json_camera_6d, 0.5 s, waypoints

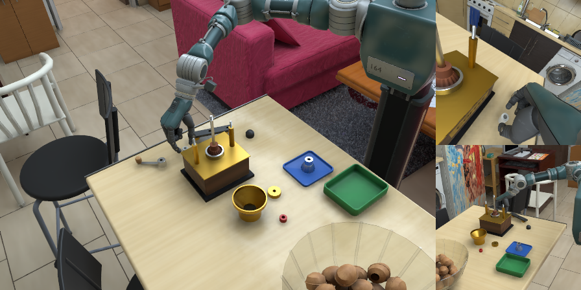R -97 0 1133, 23 83 51, -76 48 -44, 17, tips 15 24 125, 15 70 125, 7 43 74, -10 40 66, -21 39 59. Camera 796, -7 -74 -67
{"arm": {"position": [-0.097, 0.000, 1.133], "rotation": [0.612, 0.286, -0.737, -0.756, 0.484, -0.439], "gripper": 0.017, "thumb": [0.015, 0.024, 0.125], "index": [0.015, 0.070, 0.125], "middle": [0.007, 0.043, 0.074], "ring": [-0.010, 0.040, 0.066], "little": [-0.021, 0.039, 0.059]}}

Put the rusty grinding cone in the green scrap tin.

{"arm": {"position": [-0.067, -0.083, 1.005], "rotation": [0.529, 0.262, -0.807, -0.810, 0.438, -0.389], "gripper": 0.019, "thumb": [0.015, 0.023, 0.125], "index": [0.015, 0.071, 0.125], "middle": [0.007, 0.044, 0.074], "ring": [-0.010, 0.040, 0.066], "little": [-0.021, 0.039, 0.058]}}
